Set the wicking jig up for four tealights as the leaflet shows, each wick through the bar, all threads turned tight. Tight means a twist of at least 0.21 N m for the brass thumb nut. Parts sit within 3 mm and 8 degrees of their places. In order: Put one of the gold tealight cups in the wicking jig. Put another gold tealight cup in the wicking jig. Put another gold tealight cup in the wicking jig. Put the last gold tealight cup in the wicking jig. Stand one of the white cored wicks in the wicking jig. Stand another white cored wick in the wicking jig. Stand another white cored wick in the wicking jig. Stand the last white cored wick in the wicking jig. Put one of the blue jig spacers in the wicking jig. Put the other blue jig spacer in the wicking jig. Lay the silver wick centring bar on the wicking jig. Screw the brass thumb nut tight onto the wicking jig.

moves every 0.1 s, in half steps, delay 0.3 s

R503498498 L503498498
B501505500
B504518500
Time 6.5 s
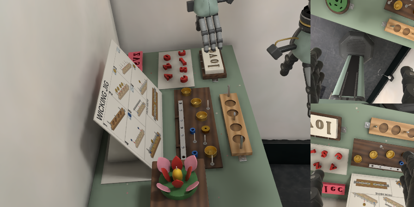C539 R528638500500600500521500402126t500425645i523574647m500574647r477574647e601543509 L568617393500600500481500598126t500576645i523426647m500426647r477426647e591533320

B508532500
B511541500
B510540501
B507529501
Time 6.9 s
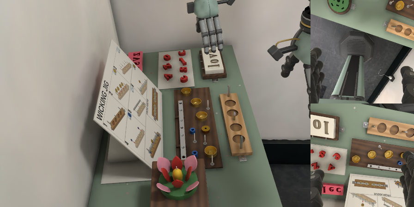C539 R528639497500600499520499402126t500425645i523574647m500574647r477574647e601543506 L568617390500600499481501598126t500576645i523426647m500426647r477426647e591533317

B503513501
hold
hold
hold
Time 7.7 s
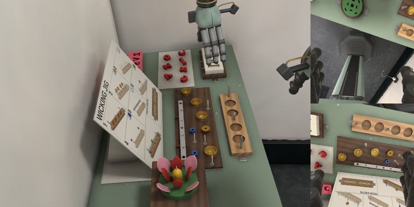C539 R528639482500600499521499402126t500425645i523574647m500574647r477574647e600543490 L568617375500600499481501598126t500576645i523426647m500426647r477426647e591533301

hold
hold
hold
Ri500505498r500505498
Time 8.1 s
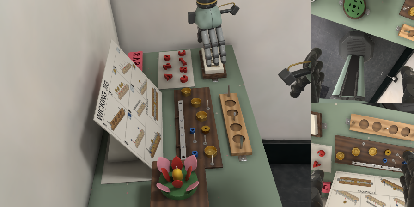C539 R527638479500600500521500402126t500425645i523574647m500574647r477574647e600543489 L567617373500600500480500598126t500576645i523426647m500426647r477426647e591533300

Ri500514493r500514493
Ri500523487r500523487
hold
Ri500513491r500513491
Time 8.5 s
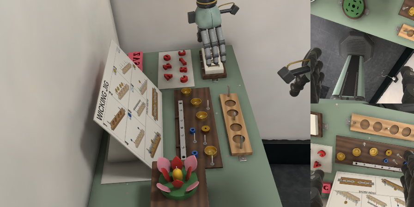C539 R527638480500600500521500402126t500425645i523576646m500574647r477576646e600543489 L567617373500600500480500598126t500576645i523426647m500426647r477426647e591533300

Ri500509492r500509492
hold
Ri500505496r500505496
R503498498500498500500t500502500m500499500
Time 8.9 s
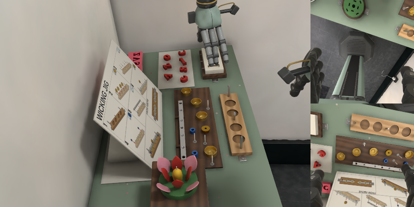C539 R527638480500600500521500402126t500425645i523597634m500574647r477597634e600543489 L567617373500600500480500598126t500576645i523426647m500426647r477426647e591533300

R499506503500488500500t500505500m500495500
R493518508500478500500t500508500m500492500
R486536517500470500500t500510500m500490500
R479548523500466500500t500511500m500490500
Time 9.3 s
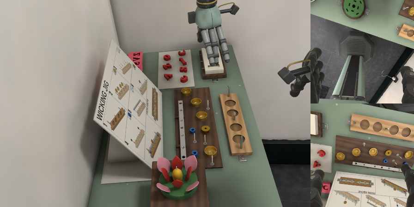C539 R527638480500600500522500403126t500425645i523603628m500573647r477603628e600543489 L567617373500600500480500598126t500576645i523426647m500426647r477426647e591533300

R476556527498462501500t500509500m500489500
R474558528498462501500t500507499m500489499
R474560528500462500500t500506499m500489499
R474560528500462500500t500506500m500489500
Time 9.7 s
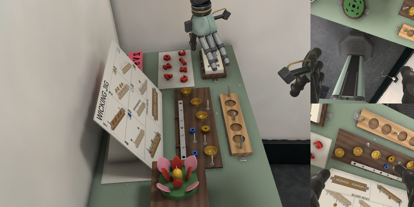C539 R523647484501600499544499410106t500437646i523603629m500561647r477603629e595545489 L567617373500600500480500598126t500576645i523426647m500426647r477426647e591533300

R474558528499462503500t500507500m500489500
R474558528499462503500t500508500m500489500
R476556527500464500500t500509500m500488500
R477554524500464500500t500509500m500489500
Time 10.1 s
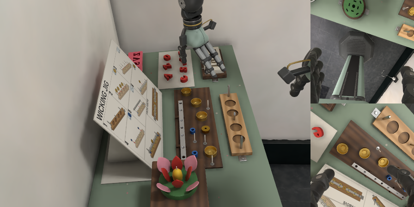C539 R518660491502600499568498427087t500444645i523603629m500548646r477603629e586551489 L567617373500600500480500598126t500576645i523426647m500426647r477426647e591533300

R482540517501468502500t500509500m500495500
R491524509501474502500t500509500m500495500
R497508504501484502500t500509500
Rt500509500
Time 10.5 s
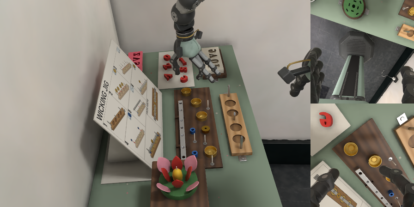C539 R512673497502600499585497448065t500452645i523603629m500535646r477603629e576557488 L567617373500600500480500598126t500576645i523426647m500426647r477426647e591533300

Rt500502499i500499501m500496499r500499501
Rt500510498i500496504m500483496r500496504
Rt500502500i500499500m500501500r500499500
Rt500502500m500501501
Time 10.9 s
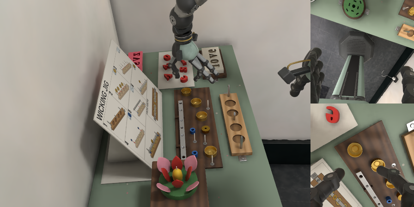C539 R511675498502600500590498456052t500462645i523603629m500532647r477603629e573559487 L568617373500600500480500598126t500576645i523426647m500426647r477426647e591533300

R505496497t500501501i500502498m500509502r500502498
hold
R505496497i500501500r500501500
Rt500501500
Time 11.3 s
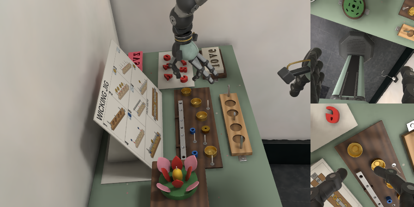C539 R511675498502600500590498456045t500465645i523601630m500528646r477601630e574559487 L567617373500600500480500598126t500576645i523426647m500426647r477426647e591533300

hold
hold
R498516508
R495536519498500501500
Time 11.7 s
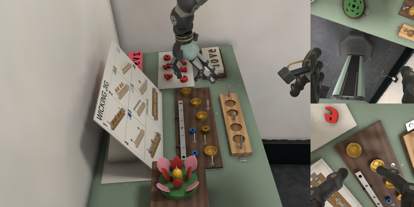C539 R511675498502600500590498456047t500466645i523603629m500531647r477603629e574558487 L567617373500600500480500598126t500576645i523426647m500426647r477426647e591533300

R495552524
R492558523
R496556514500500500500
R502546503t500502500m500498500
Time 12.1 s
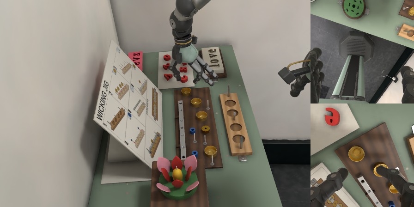C539 R510680500502600499590498456047t500467645i523602629m500531647r477602629e572561487 L568617373500600500480500598126t500576645i523426647m500426647r477426647e591533300

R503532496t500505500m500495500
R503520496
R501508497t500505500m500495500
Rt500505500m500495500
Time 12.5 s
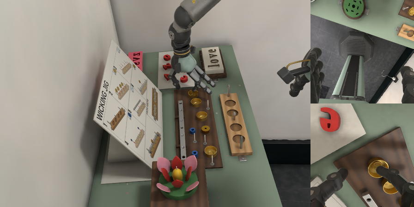C539 R509692503502600499590497456046t500467645i523602629m500531647r477602629e567570488 L567617373500600500480500598126t500576645i523426647m500426647r477426647e591533300

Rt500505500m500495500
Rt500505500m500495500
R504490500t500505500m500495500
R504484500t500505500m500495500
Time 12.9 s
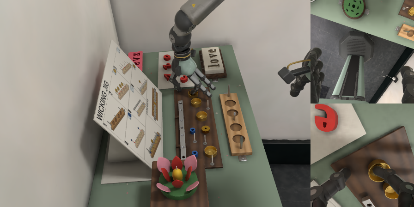C539 R509694503502600499590498456034t500473645i523602629m500525647r477602629e566572488 L567617373500600500480500598126t500576645i523426647m500426647r477426647e591533300

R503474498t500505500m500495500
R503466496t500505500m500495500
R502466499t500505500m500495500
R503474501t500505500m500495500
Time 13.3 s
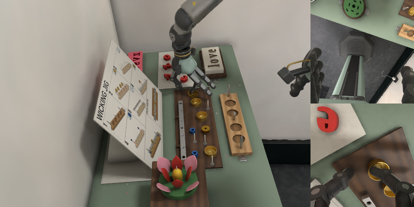C539 R509692503502600499590498456023t500478645i523602629m500519647r477602629e567571488 L567617373500600500480500598126t500576645i523426647m500426647r477426647e591533300

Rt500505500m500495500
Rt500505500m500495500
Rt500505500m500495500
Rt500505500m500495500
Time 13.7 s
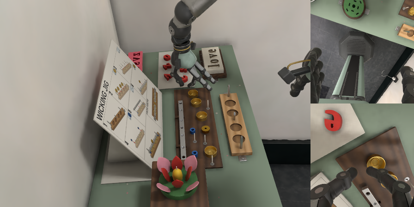C539 R509686503502600499590498456013t500483645i523602629m500514647r477602629e569567488 L568617373500600500480500598126t500576645i523426647m500426647r477426647e591533300

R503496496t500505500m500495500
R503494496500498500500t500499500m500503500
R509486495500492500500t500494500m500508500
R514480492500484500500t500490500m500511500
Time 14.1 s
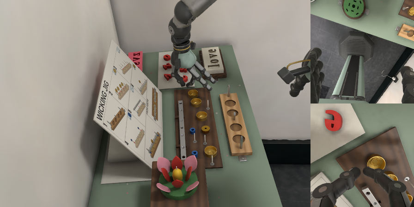C539 R509687503502600499590498456002t500489645i523602629m500508647r477602629e569567488 L567617373500600500480500598126t500576645i523426647m500426647r477426647e591533300

R523484485501476502500t500488500m500512500
R529492479501474502500t500487500m500512500
R527496483500476500500t500487500m500513500
R519496489500480500500t500488500m500511500
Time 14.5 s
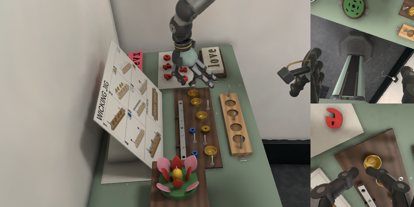C539 R511684502502600499593498464013t500484645i523602629m500515647r477602629e570565488 L567617373500600500480500598126t500576645i523426647m500426647r477426647e591533300

R510498494500488500500m500508500
hold
hold
R502496499500500500500
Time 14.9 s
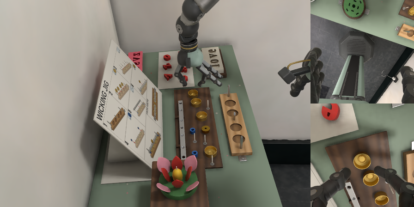C539 R515684499502600499598498480041t500470645i523602629m500529647r477602629e573561488 L568617373500600500480500598126t500576645i523426647m500426647r477426647e591533300

R502500499
R503512498
R503528498
R502536499
R502538499t500502500m500498500
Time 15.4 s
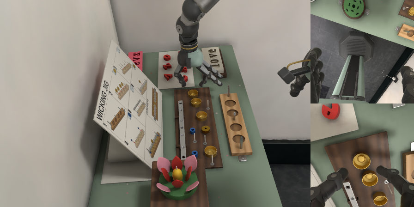C539 R515684499502600499598498481047t500467645i523602629m500532647r477602629e573561488 L567617373500600500480500598126t500576645i523426647m500426647r477426647e591533300

R502528499t500506500m500495500
R501516497
R503504496t500506500m500495500
Rt500506500m500495500
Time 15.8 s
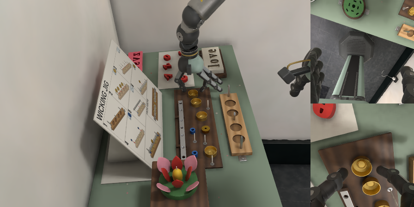C539 R515691499502600499598498481047t500467645i523602629m500531647r477602629e570566488 L567617373500600500480500598126t500576645i523426647m500426647r477426647e591533300

Rt500506500m500495500
Rt500502499m500497499
R502492499t500505498i500498501m500491497r500498501
R502484499t500508497i500495504m500486495r500495504
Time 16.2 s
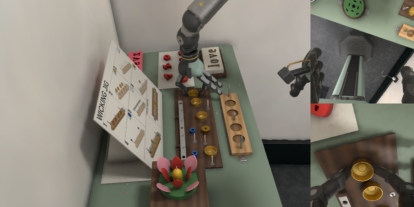C539 R515694499502600499598498481036t500473645i523602629m500526647r477602629e569567489 L567617373500600500480500598126t500576645i523426647m500426647r477426647e591533300

R503474498t500509497i500494505m500486496r500494505
R503466498i500494505r500494505
R502468499i500494505r500494505
R502476499i500493505r500493505
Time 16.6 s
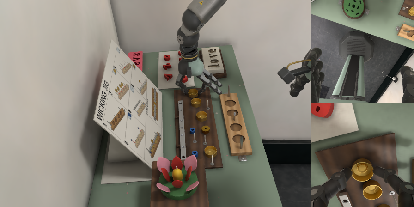C539 R515693499502600499598498481034t500474645i523600631m500525646r477600631e570566489 L567617373500600500480500598126t500576645i523426647m500426647r477426647e591533300

R502486499i500493505r500493505
Ri500493504r500493504
Ri500494504r500494504
hold
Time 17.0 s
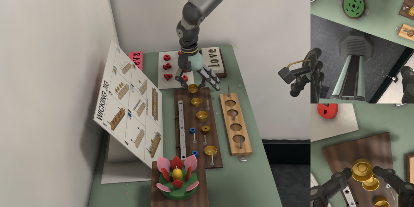C539 R515687499502600499598498481033t500474645i523593637m500525646r477593637e572563488 L568617373500600500480500598126t500576645i523426647m500426647r477426647e591533300

R503494498i500495502r500495502
R507482496i500498501r500498501
R512466493
R529446482i500497501r500497501
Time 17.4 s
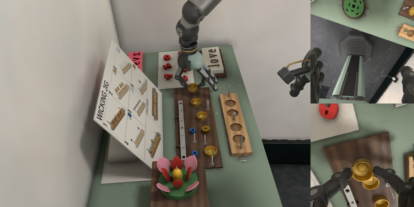C539 R515686499502600499598498481033t500474645i523586642m500525646r477586642e572563488 L567617373500600500480500598126t500576645i523426647m500426647r477426647e591533300

R551436472502500499500
R570448461e552450498
R582472454i500497501r500497501e551460501
R586490449
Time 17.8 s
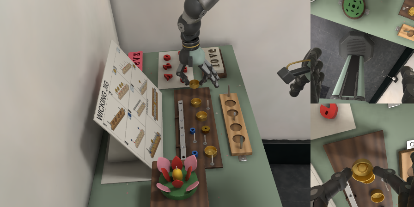C539 R518680497502600499598498481033t500474645i523583643m500525646r477583643e576558488 L567617373500600500480500598126t500576645i523426647m500426647r477426647e591533300

R583498451
R575506458
R561516466
R539538476
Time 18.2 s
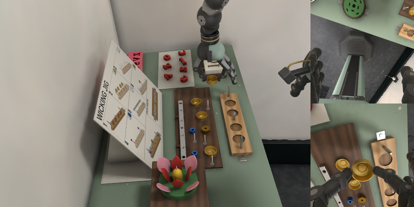C539 R534673487502600500598498481033t500474645i523579645m500525646r477579645e589548489 L568617373500600500480500598126t500576645i523426647m500426647r477426647e591533300

R518558487499500498500
R507558496
R502542499
R502518499
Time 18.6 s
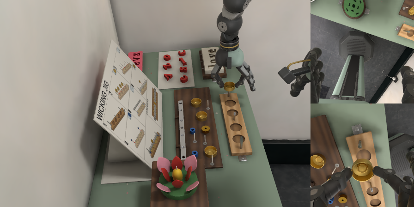C539 R546678480502600500598498481033t500474645i523578645m500525646r477578645e594548492 L568617373500600500481500598126t500576645i523426647m500426647r477426647e591533300

hold
hold
hold
R501514497
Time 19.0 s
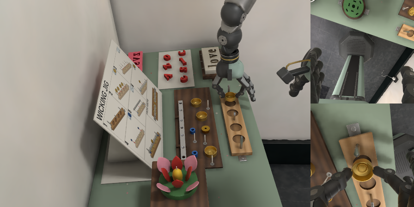C539 R547687480503600499598497481033t500474645i523578645m500525646r477578645e590555495 L567617374500600500480500598126t500576645i523426647m500426647r477426647e591533300

R503528496
R503524496e484518504
R501512497e488508500
R503506498
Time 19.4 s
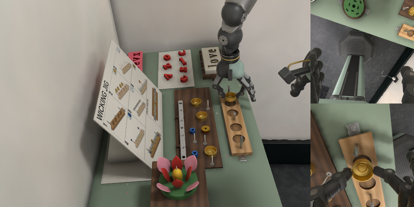C539 R547688479502600499598497481033t500474645i523578645m500525646r477578645e589556495 L568617373500600500480500598126t500576645i523426647m500426647r477426647e591533300

R503504498
R502502499
R502500499
hold
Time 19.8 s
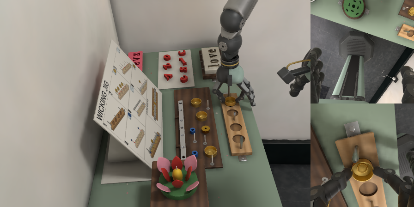C539 R547692479503600499598497481033t500474645i523578645m500525646r477578645e587559496 L567617373500600500480500598126t500576645i523426647m500426647r477426647e591533300

hold
R502500499t500506498m500490497
Rt500502499m500496499
Rt500499500m500501500
R502500499
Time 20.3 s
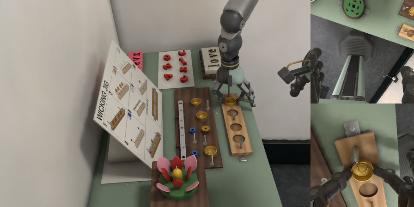C539 R547693479503600499598497481033t500475645i523578645m500525646r477578645e587559496 L567617373500600500480500598126t500576645i523426647m500426647r477426647e591533300

Rt500498500
Rm500501500
Rt500495501m500502500
R502496499t500496501
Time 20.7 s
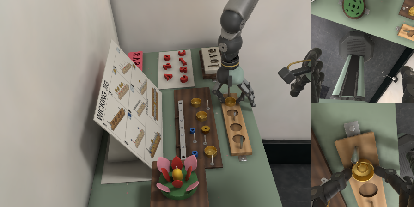C539 R547693479502600499598497481035t500474644i523578645m500527646r477578645e587559496 L568617373500600500480500598126t500576645i523426647m500426647r477426647e591533300

R500488500500496500500t500492501i500506497m500504500r500506497
R494476501500490500500i500513493m500502500r500513493
R472458504500480500500t500496500i500514492m500502500r500514492
R449444508500468500500i500513492r500513492
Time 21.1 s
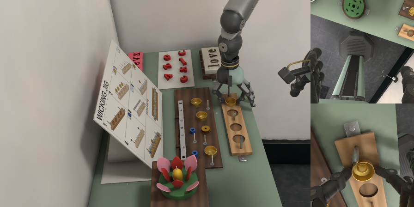C539 R547693479502600499598498481039t500472645i523578645m500529647r477578645e587559496 L567617373500600500480500598126t500576645i523426647m500426647r477426647e591533300

R428446511500462500500i500511492r500511492
R416462513500460500500i500509493r500509493
R414486514500460500500i500507494r500507494
R420504513498462501500
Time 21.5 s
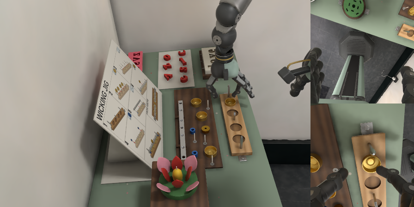C539 R541685481502600500600498496047t500467645i523591637m500531647r477591637e586554492 L568617373500600500480500598126t500576645i523426647m500426647r477426647e591533300

R441514510499466503500i500503498r500503498
R464516506501472502500
R487510501501484502500
hold
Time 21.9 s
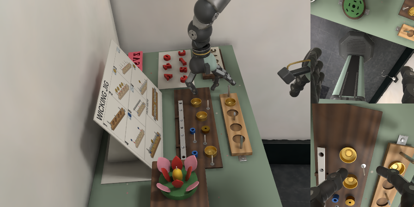C539 R522681484503600500597497525047t500466645i523601630m500531647r477601630e576555486 L567617373500600500480500598126t500576645i523426647m500426647r477426647e591533300

hold
hold
R502514499
R500530500
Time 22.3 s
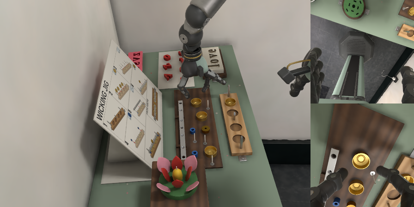C539 R517684485502600501593498538047t500466645i523603629m500531647r477603629e571557483 L567617373500600500480500598126t500576645i523426647m500426647r477426647e591533300

R500538500498500501500
R500536500t500502500m500498500
R504528500t500505500m500495500
R503516498
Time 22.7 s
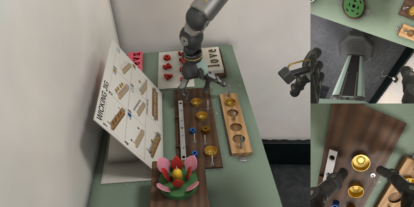C539 R517687485502600501593498537047t500466645i523602629m500531647r477602629e569559483 L568617373500600500480500598126t500576645i523426647m500426647r477426647e591533300

Rt500505500m500495500
Rt500505500m500495500
Rt500505500m500495500
Rt500505500m500495500
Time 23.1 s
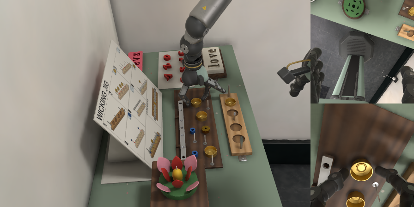C539 R517694486502600500593498538041t500469645i523602629m500528647r477602629e567563484 L567617373500600500480500598126t500576645i523426647m500426647r477426647e591533300

R503492498t500503499m500496499
R503484498t500505498i500497503m500491497r500497503
R502474499t500508497i500494505m500486495r500494505
R502466499i500494505r500494505
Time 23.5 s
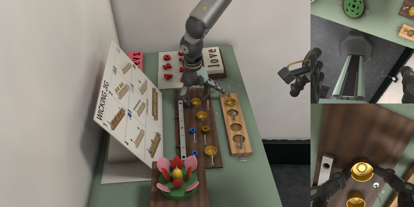C539 R517694486502600500593498538034t500473645i523602629m500525647r477602629e567563484 L567617373500600500480500598126t500576645i523426647m500426647r477426647e591533300

R503468498t500509497i500494505m500487496r500494505
R502476499t500509498i500494505r500494505
R502486499i500494505r500494505
Ri500494504r500494504
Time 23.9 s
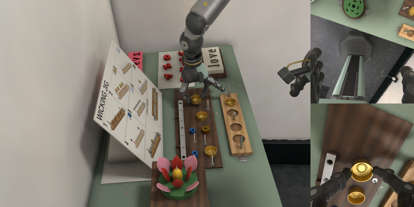C539 R517689486501600500593499538032t500473645i523598633m500524646r477598633e569560484 L567617373500600500480500598126t500576645i523426647m500426647r477426647e591533300

hold
Ri500497502r500497502
R503496498i500496503r500496503
R505484497
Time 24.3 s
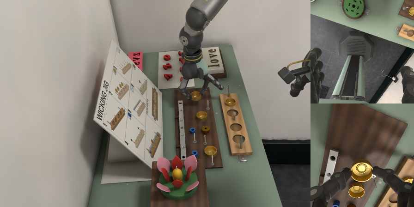C539 R517686486502600500593498538032t500474645i523590639m500524646r477590639e570559484 L567617373500600500480500598126t500576645i523426647m500426647r477426647e591533300

R510468494500504500500i500498501r500498501
R529456482500508500500i500501499r500501499e525466495
R550452470502510499500e538460499
R566466458502512499500e542468506
R576486451500512500500e541478511
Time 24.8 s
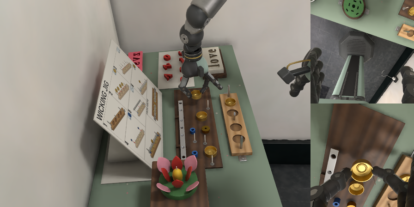C539 R517683485502600500593499536032t500474645i523586642m500524646r477586642e572557484 L567617373500600500480500598126t500576645i523426647m500426647r477426647e591533300

R580500450500512500500
R578510451500512500500
R570532456499514498500
R559552462499512498500
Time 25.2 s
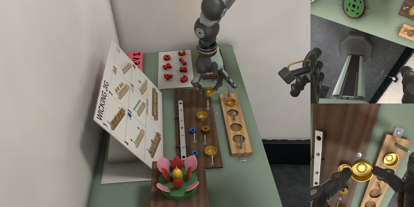C539 R530677477501600500596499528032t500474645i523584643m500524646r477584643e582549485 L568617373500600500480500598126t500576645i523426647m500426647r477426647e591533300

R536552475499508498500
R516536488500504500500
R507518496
hold
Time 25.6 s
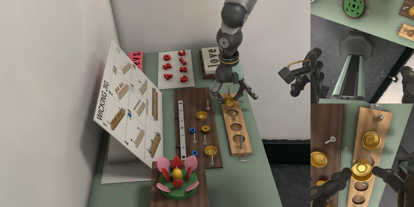C539 R545684467502600500598498519032t500474645i523584643m500524646r477584643e584551489 L568617373500600500480500598126t500576645i523426647m500426647r477426647e591533300

hold
hold
R501506497
R499514498
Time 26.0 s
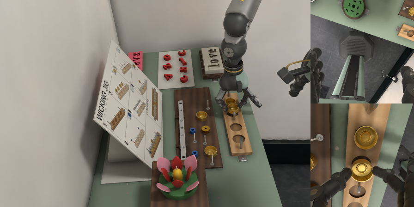C539 R547689466502600500598498518032t500474645i523584643m500524646r477584643e582555490 L567617373500600500480500598126t500576645i523426647m500426647r477426647e591533300

R500514500498502501500
R502510499
R502506499501500502500
R503504498
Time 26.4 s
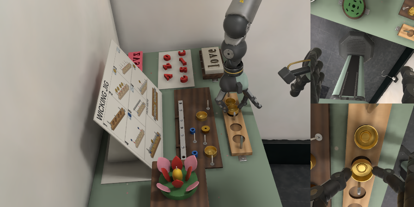C539 R546691466502600500598498518032t500474645i523584643m500524646r477584643e581556491 L567617373500600500480500598126t500576645i523426647m500426647r477426647e591533300

R503502498
R502500499
hold
hold
